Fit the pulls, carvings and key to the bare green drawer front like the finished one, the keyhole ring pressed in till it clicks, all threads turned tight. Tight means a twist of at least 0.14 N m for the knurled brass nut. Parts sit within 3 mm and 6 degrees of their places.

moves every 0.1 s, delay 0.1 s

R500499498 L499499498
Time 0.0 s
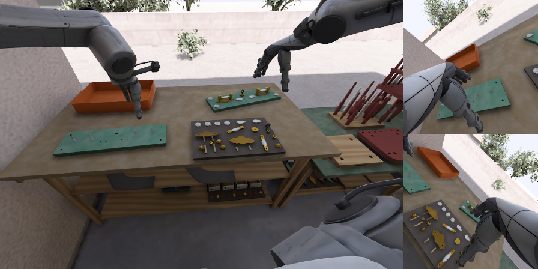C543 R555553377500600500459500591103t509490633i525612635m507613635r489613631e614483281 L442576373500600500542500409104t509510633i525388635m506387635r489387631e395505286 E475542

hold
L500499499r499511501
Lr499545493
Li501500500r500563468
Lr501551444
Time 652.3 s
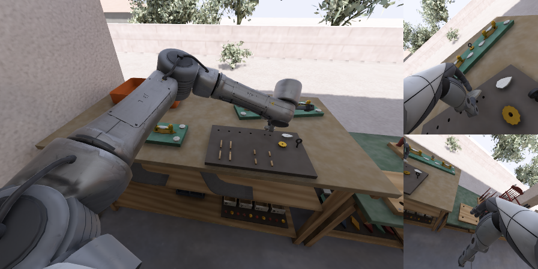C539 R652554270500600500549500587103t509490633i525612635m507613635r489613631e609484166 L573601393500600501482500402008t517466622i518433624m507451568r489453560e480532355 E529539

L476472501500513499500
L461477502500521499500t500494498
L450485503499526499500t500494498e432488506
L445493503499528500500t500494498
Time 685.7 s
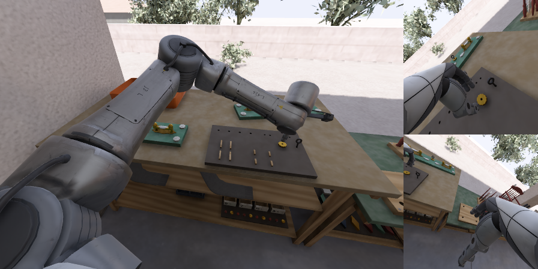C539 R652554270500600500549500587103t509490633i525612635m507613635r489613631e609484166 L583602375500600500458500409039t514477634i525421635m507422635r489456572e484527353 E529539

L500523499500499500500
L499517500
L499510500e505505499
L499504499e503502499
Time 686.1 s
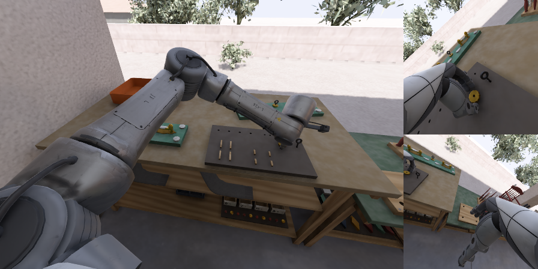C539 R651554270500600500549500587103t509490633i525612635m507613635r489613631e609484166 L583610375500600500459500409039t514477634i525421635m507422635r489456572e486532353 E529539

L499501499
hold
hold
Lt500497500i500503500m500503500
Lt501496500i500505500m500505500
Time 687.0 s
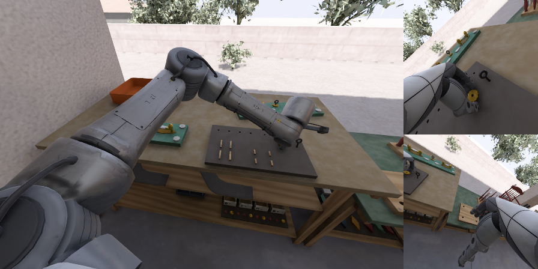C539 R652554270500600500549500587103t509490633i525612635m507613635r489613631e609484166 L583610375500600500459500409029t515473634i525427636m507428635r489456572e486532353 E529539

Lt500497500i500505500m499500500
L498500499t500501500i500501500m500501500
Lt501491498i499505498m500505498r500500498
Lt501482496i499509497m500509497r500500497
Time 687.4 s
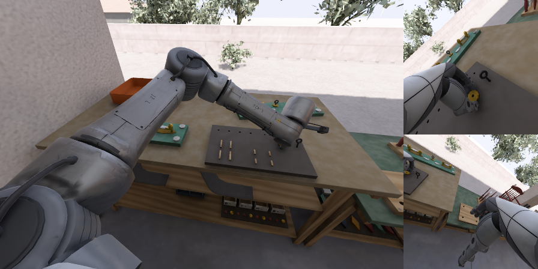C539 R652554270500600500549500587103t509490633i525612635m507613635r489613631e609484166 L583610375500600501459501409027t515472634i526429636m507430636r489456572e486532353 E529539

Lt502477493i498513496m499512495r500500497
Lt502478493r500500497
Lt502478493i498514496m500512496r500500497
Lt502478493r500500497
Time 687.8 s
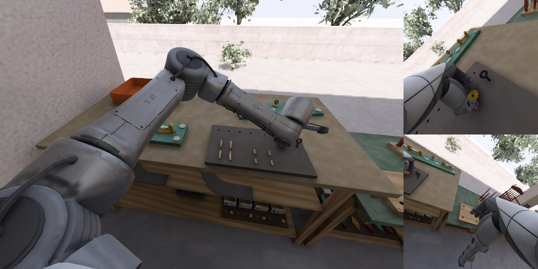C539 R652554270500600500549500587103t509490633i525612635m507613635r489613631e609484166 L583610375500600500458500409022t515469634i525430635m506432635r489456567e486532353 E529539

Lt501478493r500500497
Lt501478493r500499497
Lt501478493m499511495r500499497
Lt501478493r500499497
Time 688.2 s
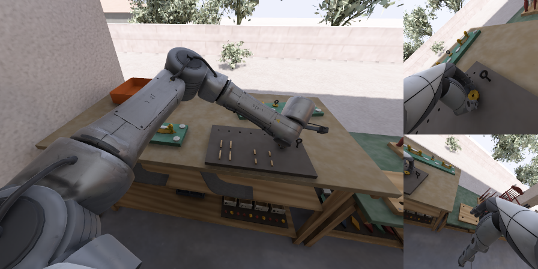C539 R652554270500600500549500587103t509490633i525612635m507613635r489613631e609484166 L583610375500600500459500409022t515469634i526430635m507432635r489456563e486532353 E529539

L499498499t501478493r500499498
L499495499t501478493
L499491499t501477493r500498499
L499487499t501477493
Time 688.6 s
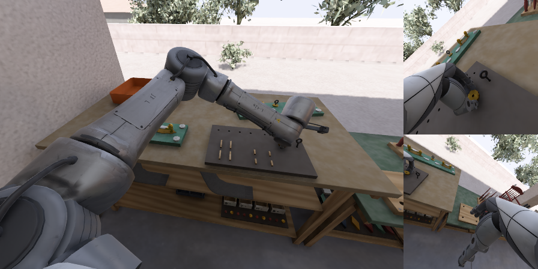C539 R652554270500600500549500587103t509490633i525612635m507613635r489613631e609484166 L583609374500600500458500409022t515470634i526431635m506432635r489454561e486531353 E529539

L498485500t501477492m500510496
L498482500t501477492
L499484500t501477492
L499491500t501477492
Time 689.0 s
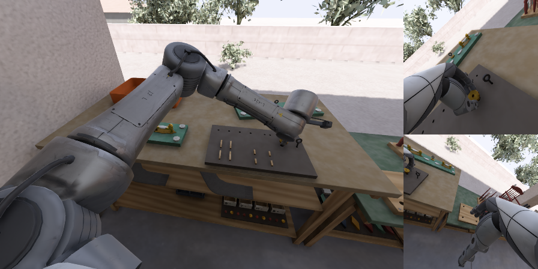C539 R652554270500600500549500587103t509490633i525612635m507613635r489613631e609484166 L583603374500600500458500409022t515470634i526431635m506432635r489453560e485528353 E529539

L499497500t501477492
Lt501477492
Lt501477493
Lt501477493
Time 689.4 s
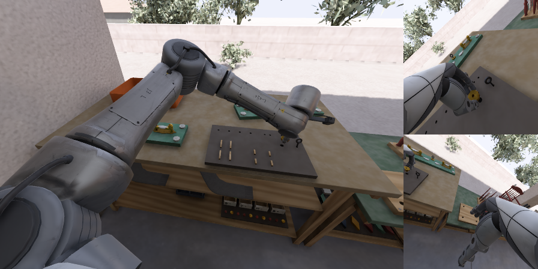C539 R652554270500600500549500587103t509490633i525612635m507613635r489613631e609484166 L583601374500600500458500409022t515470634i526431635m507432635r489453560e485528353 E529539

Lt501477492
L498495500t501477492i498512496
L498490500t501477492
L493481501t501477492e496488499
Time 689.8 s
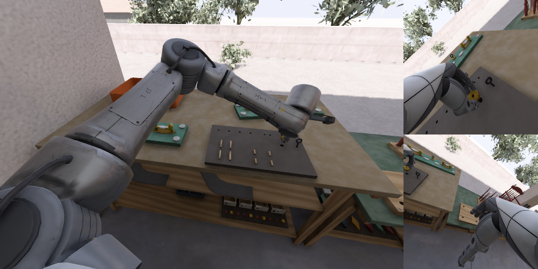C539 R652554270500600500549500587103t509490633i525612635m507613635r489613631e609484166 L583600375500600500459500409022t515470634i526431635m507432635r489453560e484527353 E529539

L484473502t501477492e486481500
L471472505t501477492e474480503
L457480509t501477493
L450489512t501477493
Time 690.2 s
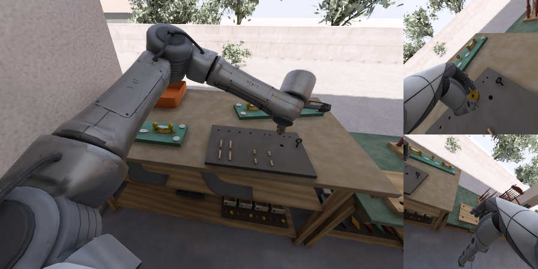C539 R651554270500600500549500587103t509490633i525612635m507613635r489613631e609484166 L572590377500600501458501409022t515470634i526431635m507432635r489453560e472519354 E529539

L447496513t500477492
L446498512t500477492e452496503
L446499511499499501500t500477492e452495500
L446499511t500477492e452497498
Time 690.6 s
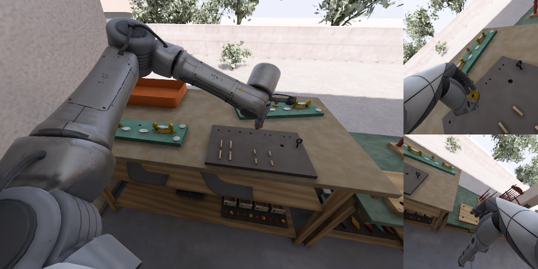C539 R652554270500600500549500587103t509490633i525612635m507613635r489613631e609484166 L550589382500600501459501409022t515470634i526431635m507432635r489453560e451517356 E529539

L446499512t500477492e451500496
L447500512t500477492e452502494
L446500512t500477492e451500490
L447499512t500477492e452499487
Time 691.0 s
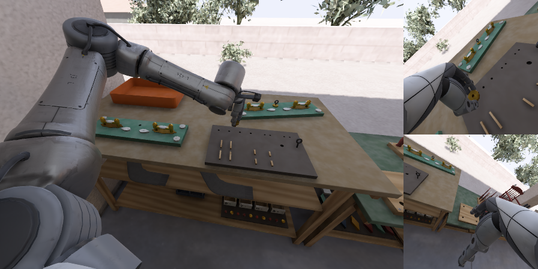C539 R652554270500600500549500587103t509490633i525612635m507613635r489613631e609484166 L527589387500600500459500409022t515470634i526431635m507432635r489453560e429517353 E529539

L447499512t500477492e454501485
L447499512500499500500t500477492e456502483
L447500511t500477492e458502481
L447499512t500477492
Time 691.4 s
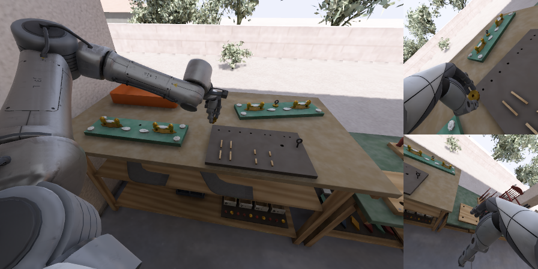C539 R652554270500600500549500587103t509490633i525612635m507613635r489613631e609484166 L505589393500600500460500408022t515470633i526431635m507432635r489453560e409518345 E529539

L447499511499500500500t500477492
L447499511t500477492
L447499511t500477492
L447499512500499500500t500477492
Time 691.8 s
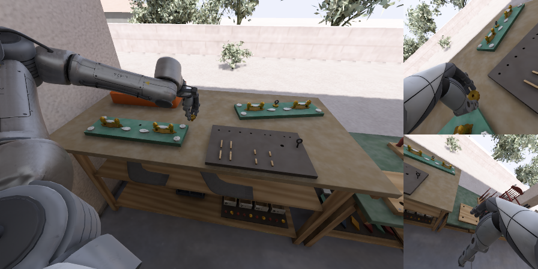C539 R652554270500600500549500587103t509490633i525612635m507613635r489613631e610484166 L482589398501600499460500408022t515470633i526431635m507432635r489453560e393519334 E529539

L448499511t500477492
L448499511t500477493
L448498511t500477493
L448499511t499477492
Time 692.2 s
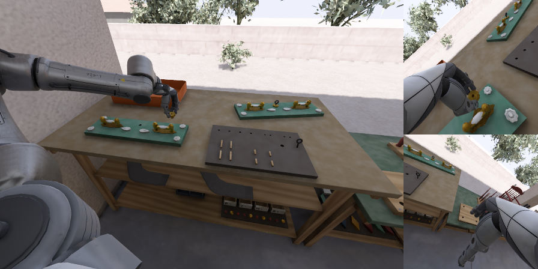C539 R652554270500600500549500587103t509490633i525612635m507613635r489613631e610484166 L460589403501600499460500408022t515470634i525431635m507433635r489453560e382520323 E529539

L447499512500499501500t499477492
L447499512t499477492
L448501511t499477493
L450506510t499477493
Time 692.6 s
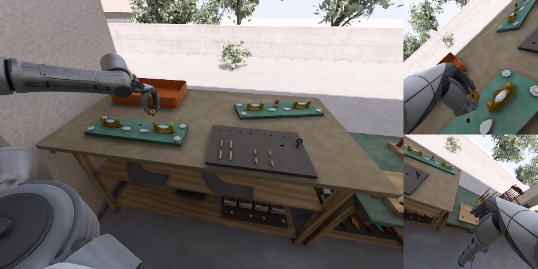C539 R652554270500600500549500587103t509490633i525612635m507613635r489613631e610484166 L437590409500600499461499408022t515470634i525431635m507433635r489453560e375521315 E529539

L454512509t499477492
L465516507500499500500t499476492
L481518504t499476492
L494516501t499477493
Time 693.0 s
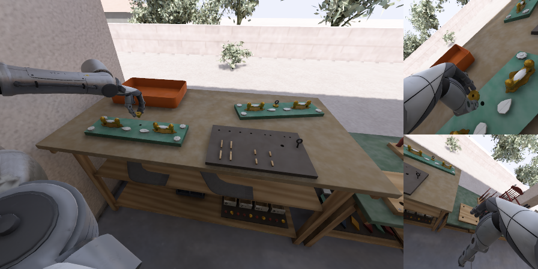C539 R652554270500600500549500587103t509490633i525612635m507613635r489613631e610484166 L422596412501600499462499408022t515470634i525431635m507433635r489453560e374522313 E529539

L500511499t499477493
L501505498t499477492
L500502498t499476492
Lt499476492
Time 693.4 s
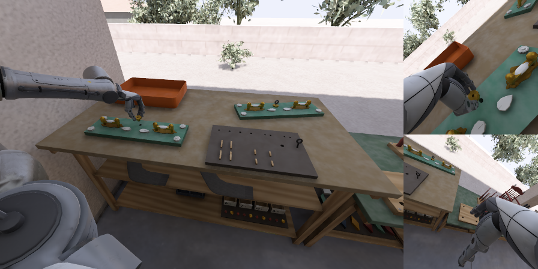C539 R652554270500600500549500587103t509490633i525612635m507613635r489613631e610484166 L422600412501600499462499408022t515470634i525431635m507433635r489453560e374522314 E529539

Lt499476493m500509497
Lt499476492
Lt499477492
Lt499477492
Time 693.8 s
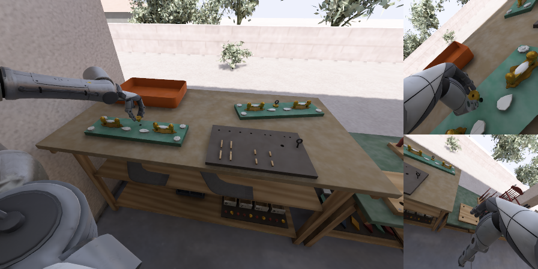C539 R652554270500600500549500587103t509490633i525612635m507613635r489613631e610484166 L422600412501600499462499408022t515470634i526431635m507432635r489453560e374522314 E529539

Lt499477493
Lt499477493
L502498498t499477493
Lt499477492
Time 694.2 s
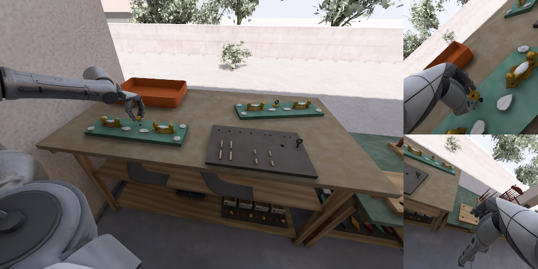C539 R652554270500600500549500587103t509490633i525612635m507613635r489613631e610484166 L422600412501600499462499408022t515470634i526431635m507432635r489453560e374522314 E529539

Lt498477492
Lt498477492
Lt498477492m499510496
L500499499t498477493
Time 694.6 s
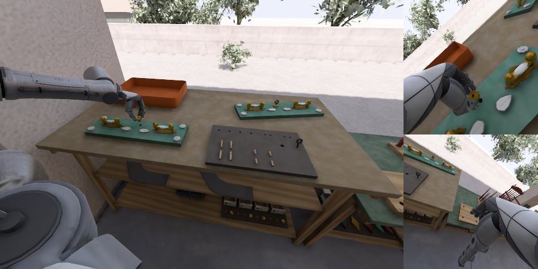C539 R652554270500600500549500587103t509490633i525612635m507613635r489613631e610484166 L422600412501600499462499408022t515470634i526431635m507432635r489453560e374522314 E529539

L500500499501501499500t498477493
L499501498503501499500t498477492m500510496
L498503497506500498500t498476492i499512497
L498505497508500497500t498476492
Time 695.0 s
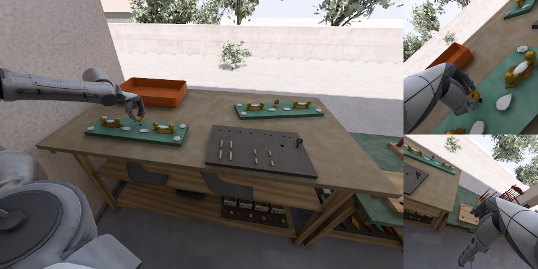C539 R652554270500600500549500587103t509490633i525612635m507613635r489613631e610484166 L422601412502600504461504408022t515470634i526431635m506433635r489453560e373522312 E529539

L499506497508500496500t498477492
L499506497507501497500t498477492
L500505497505501498500t498477492
L501504497t498477492
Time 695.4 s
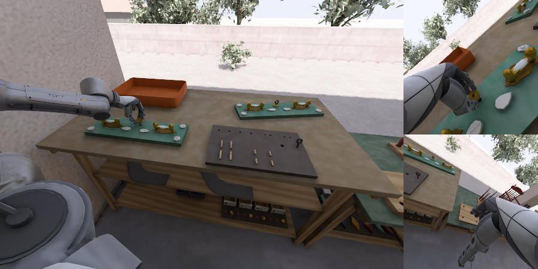C539 R652554270500600500549500587103t509490633i525612635m507613635r489613631e610484166 L422604411506599513461515409022t515470634i527431636m507433635r489453560e372523310 E529539

L501502498t498477492
L500502499t498477492
L500502499t498477492
L500501499t498477492
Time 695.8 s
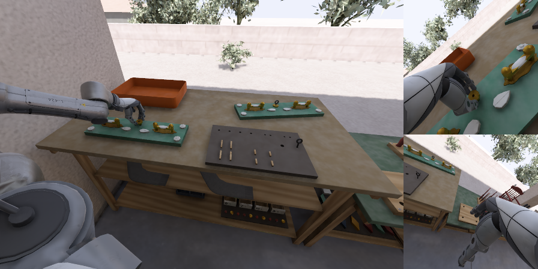C539 R652554270500600500549500587103t509490633i525612635m507613635r489613631e610484166 L422606411507599514461515409022t515469634i527431636m507433635r489453560e372523310 E529539

L500500499t498477492
L499500498t498477492i497512496
Lt498477492
L499499499499500501500t498477492
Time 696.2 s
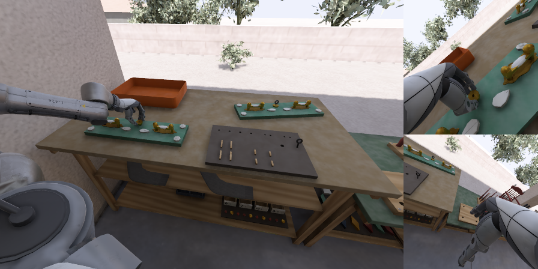C539 R652554270500600500549500587103t509490633i525612635m507613635r489613631e610484166 L422606411507599514461515409022t515470634i526431636m507433635r489453560e372523310 E529539

L500499500497500502500t498477492
L501500501494500502500t498477492
L501500502493500503500t498477492
L501500502493500503500t498477492
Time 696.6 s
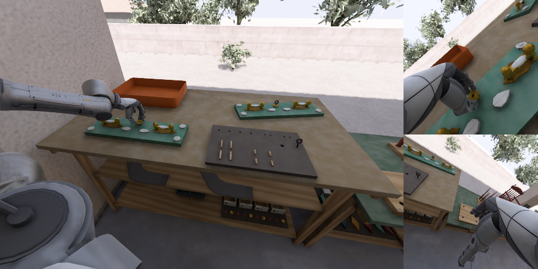C539 R652554270500600500549500587103t509490633i525612635m507613635r489613631e610484167 L422606412504600507460508408022t515470634i526431636m507433635r489453560e373523313 E529539

L502501501494500503500t498477492
L501501501495500503500t498477492m500509496
L500501500t498477492
Lt498477492
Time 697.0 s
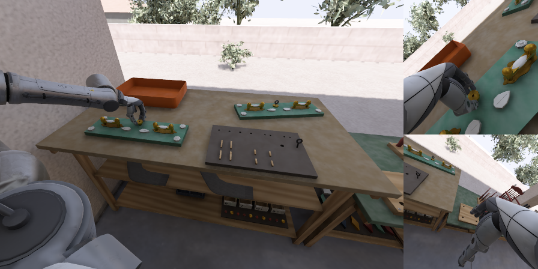C539 R652554270500600500549500587103t509490633i525612635m507613635r489613631e610484167 L422606412501600500460500408022t515470634i526431636m507433635r489453560e375523315 E529539

Lt498476492
Lt498476492
Lt498474491i498513496m500510496
Lt499472490i498514495m499511495
Lt499471490
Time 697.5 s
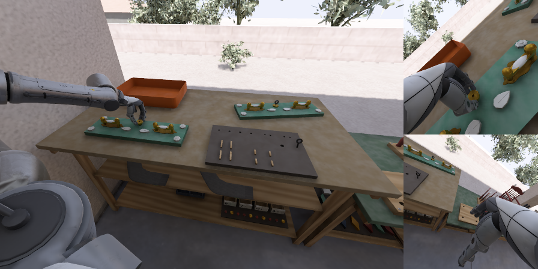C539 R652554270500600500549500587103t509490633i525612635m507613635r489613631e610484167 L422606412500600500460500408022t515470633i526431636m507433635r489453560e375523315 E529539

Lt499471489
Lt499471489m500511496
Lt499471489
Lt498471490
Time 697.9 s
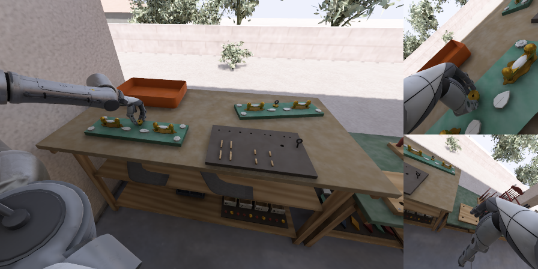C539 R652554270500600500549500587103t509490633i525612635m507613635r489613631e610484167 L422606412500600500460500408022t515470633i526431635m506433635r489453560e375523315 E529539

Lt498472490
Lt498472490
Lt498471490
L500500499t498471490
L501499500t498471490
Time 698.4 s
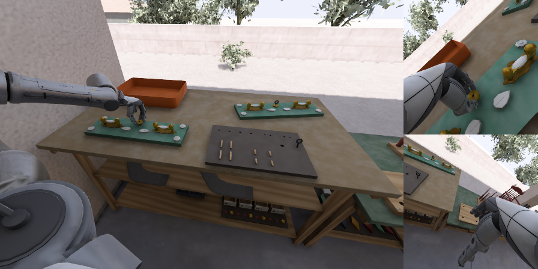C539 R652554270500600500549500587103t509490633i525612635m507613635r489613631e610484167 L422606412500600500460500408022t515470634i526431635m507433635r489453560e375523315 E529539

L501499499t498472489i498515495
L500498498t498471489
Lt498471489
Lt502475491i497513496m499511496
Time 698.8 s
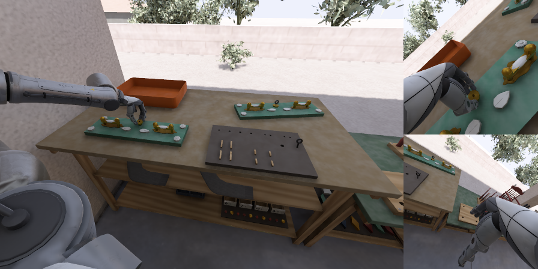C539 R652554270500600500549500587103t509490633i525612635m507613635r489613631e610484166 L422606412500600499460500408013t516465633i526434634m507437634r489453560e375523315 E529539

L500497500t502475491i497513496
L499498500t503474490i497514496
Lt503473490
L500501499t503473490
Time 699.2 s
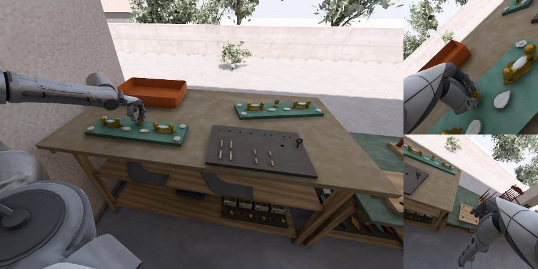C539 R652554270500600500549500587103t509490633i525612635m507613635r489613631e610484166 L422605412500600500460500408012t516465633i525436635m506438634r489453560e375523315 E529539

L500502499t503473489
Lt503473489
L499501499t503472488
L498500499t502472488
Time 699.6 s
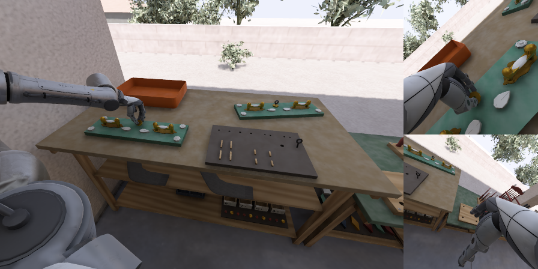C539 R652554270500600500549500587103t509490633i525612635m507613635r489613631e610484167 L422606412500600500460500408012t516465634i525436635m506439633r489453560e375523315 E529539

L498499500t502472488
L499499501t502473489
L499498500t502472489
L499498500t502472488
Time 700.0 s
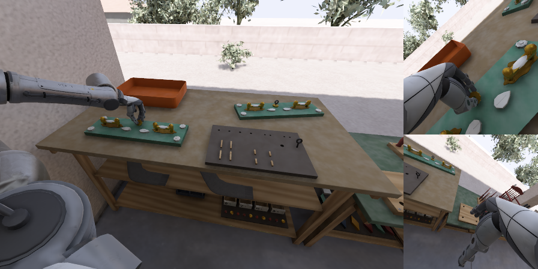C539 R652554270500600500549500587103t509490633i525612635m507613635r489613631e610484167 L422606412500600499460500408012t516465634i525436635m506439634r489453560e375523315 E529539

L500499499t502472488
L500500499t502472488
Lt502472488
L500501499t502472488
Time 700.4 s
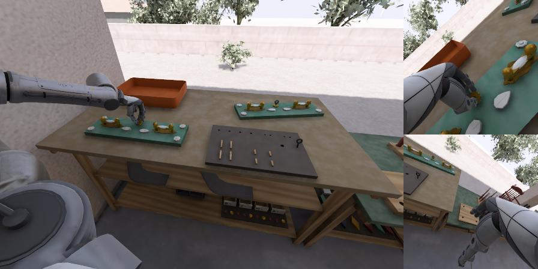C539 R652554270500600500549500587103t509490633i525612635m507613635r489613631e610484167 L422606412500600500460500408012t516465634i525436635m506439634r489453560e375523315 E529539

L500502500t502472488
Lt502472488
L500501500t502472489m500507497
L501499500t502472488i498512495
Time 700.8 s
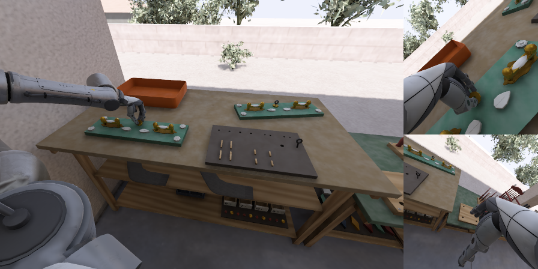C539 R652554270500600500549500587103t509490633i525612635m507613635r489613631e610484167 L422606412500600500460500408012t516466634i525436635m506439633r489453560e375523316 E529539

Lt502472488
L500500499t502472489
L500501499t502472488
Lt501472488
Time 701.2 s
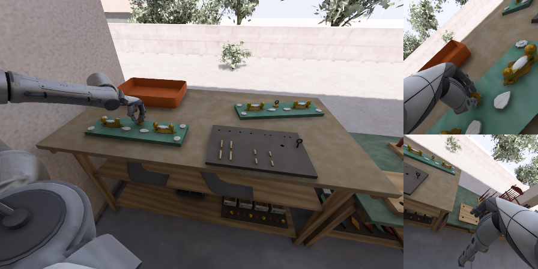C539 R652554270500600500549500587103t509490633i525612635m507613635r489613631e610484167 L422606412500600500460500408012t516466634i525436635m506439633r489453560e375523316 E529539

L500502499t501472488
L501501499t501472488
L501500498t501471488i498511496
Lt501471488
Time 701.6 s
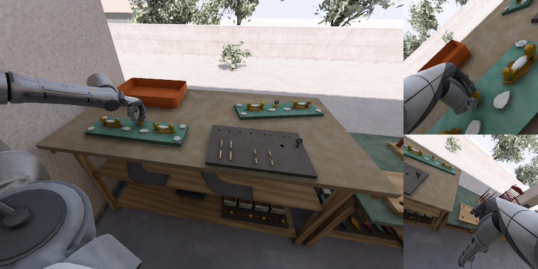C539 R652554270500600500549500587103t509490633i525612635m507613635r489613631e610484167 L423606412500600500460500408012t516466634i525436634m506439633r489453560e375523316 E529539

L500500499t501472488
Lt501472488
L500501499t501472488
Lt501471488
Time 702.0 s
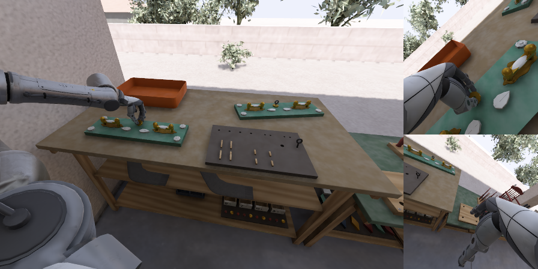C539 R652554270500600500549500587103t509490633i525612635m507613635r489613631e610484167 L423606412500600500460500408012t516466634i525436634m506439633r489453560e375523315 E529539

L501500498t501471488m500506498
L500499498t501471488
L499500498t501472488
L499501499t501472488
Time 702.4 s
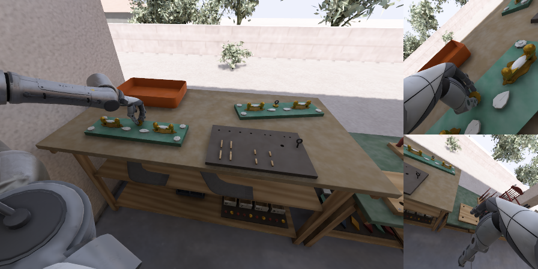C539 R652554270500600500549500587103t509490633i525612635m507613635r489613631e610484166 L423606412500600500460500408012t516465634i525436635m506439634r489453560e375523315 E529539

Lt500472488
L500502499t500472488
Lt500472488
L498500498t500472488
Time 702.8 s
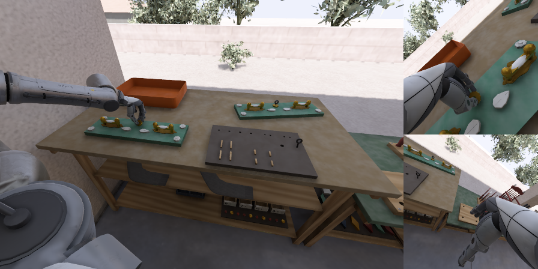C539 R652554270500600500549500587103t509490633i525612635m507613635r489613631e610484167 L422606412500600500460500408012t516465634i525436635m506439634r489453560e375523315 E529539

L499500499t500472488
L500500500t500472488
Lt500472488
L500501500t500472488
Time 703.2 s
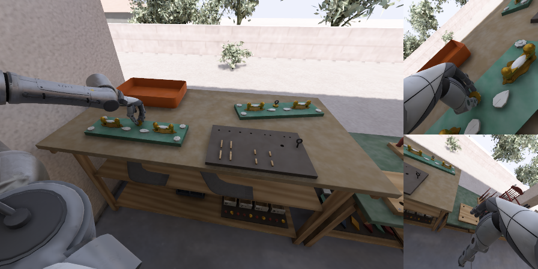C539 R652554270500600500549500587103t509490633i525612635m507613635r489613631e610484167 L422606412500600500460500408012t516465634i525436635m506439634r489453560e375523315 E529539

L500501499t500472488
L499501499t500472488i499512496
L498499500t500472488
L499499500t500472488
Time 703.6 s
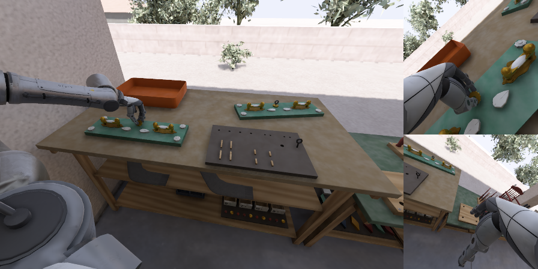C539 R652554270500600500549500587103t509490633i525612635m507613635r489613631e610484167 L422606412500600500460500408012t516465633i526436635m506439634r489453560e375523315 E529539

L500501500t500472488
Lt500472488i497511496
Lt500472488
L500502499t500472488
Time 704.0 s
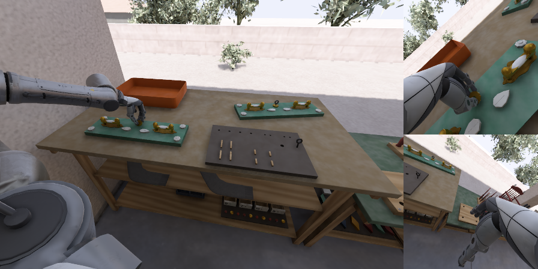C539 R652554270500600500549500587103t509490633i525612635m507613635r489613631e610484167 L422606412500600500460500408012t516465633i526436635m506439634r489453560e375523315 E529539

L499501500t500472488
L498499501t500472488
L499500500t499472488
Lt499472488
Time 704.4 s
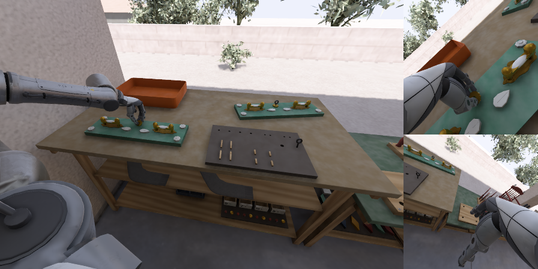C539 R652554270500600500549500587103t509490633i525612635m507613635r489613631e610484167 L422606412500600500460500408012t516465633i526436635m506438634r489453560e375523315 E529539

L500501499t499472488
Lt499472488
Lt499472488
L498500501t499472488
